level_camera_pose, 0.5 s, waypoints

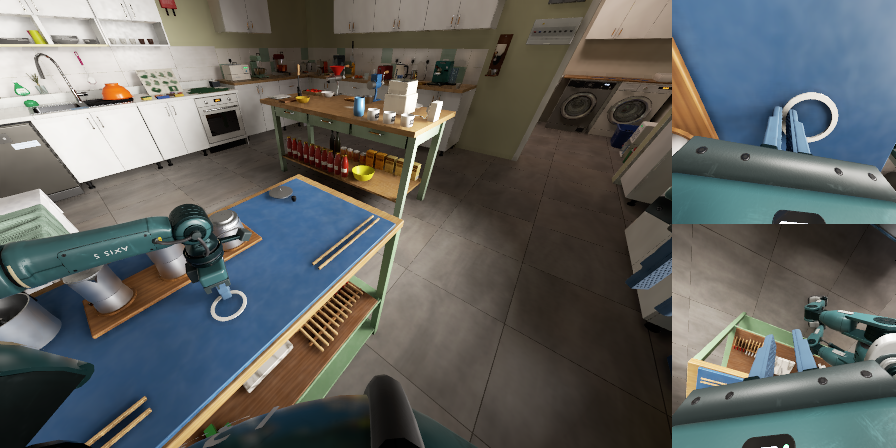R 368 220 151, -1 100 -1, -8 -1 -100, 25. L -269 467 324, 0 100 0, 52 0 -86, 8. Base. Head 11 39. Camera 1311, 0 62 78, 100 0 0
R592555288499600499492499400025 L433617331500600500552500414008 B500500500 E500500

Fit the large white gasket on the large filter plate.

L420590353500600499575500434000
